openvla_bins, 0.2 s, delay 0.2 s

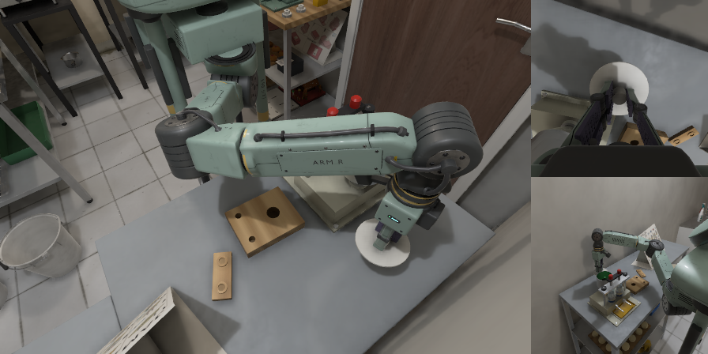R 221 110 529, 6 62 78, -66 61 -44, 20. Base. Camera 609, -6 -62 -78

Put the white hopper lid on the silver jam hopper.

123 89 120 128 128 128 0 128 128 128
